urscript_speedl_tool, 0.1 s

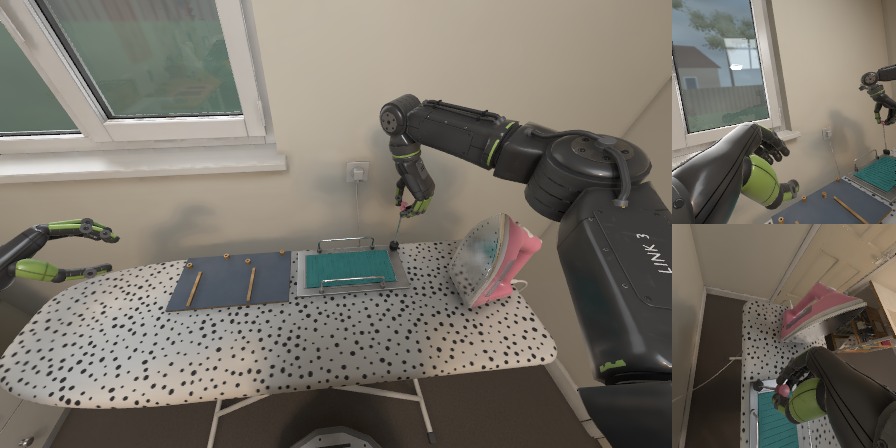R 172 390 488, -25 95 16, 82 30 -49, 11, tips 17 36 123, 21 63 126, 4 61 124, -13 57 121, -27 59 109. L -410 335 282, 64 63 44, -6 60 -79, 36, tips 15 -22 124, 21 -73 126, 4 -72 125, -13 -73 121, -28 -75 109. Base. Head -6 43. Camera 1431, 0 68 73, 100 0 0

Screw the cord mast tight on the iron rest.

speedl(in_tool([0.000, 0.000, 0.000, 0.03, 0.00, -0.01]), a=5) # right
rq_move(255) # right
set_thumb([-0.007, -0.023, 0.007]) # right
set_index([0.005, 0.034, 0.014]) # right
set_middle([0.000, 0.000, 0.000]) # right
set_ring([0.000, 0.000, 0.000]) # right
set_little([0.000, 0.000, 0.000]) # right
speedl(in_tool([0.000, 0.000, 0.000, 0.00, 0.00, 0.00]), a=5) # left
rq_move(160) # left
set_thumb([0.000, 0.000, 0.000]) # left
set_index([0.000, 0.000, 0.000]) # left
set_middle([0.000, 0.000, 0.000]) # left
set_ring([0.000, 0.000, 0.000]) # left
set_little([0.000, 0.000, 0.000]) # left
set_base([0.000, 0.000, 0.00])
set_head([0.00, 0.00])
